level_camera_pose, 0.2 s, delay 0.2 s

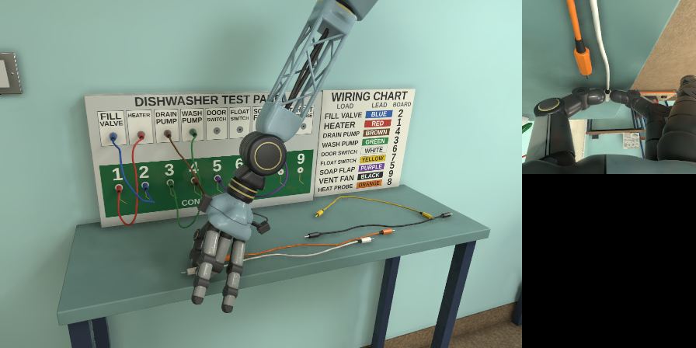R -117 444 631, -45 86 -24, 36 -7 -93, 6, tips 0 -18 156, 30 119 162, 0 11 160, -30 119 162. Camera 450, 1 34 94, 100 -3 0
R471611408455586476536493407006t500500500i500500500m500500500r500500500

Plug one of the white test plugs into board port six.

R471605407455586476536493407000t500506498i500492505m500490495r500491506
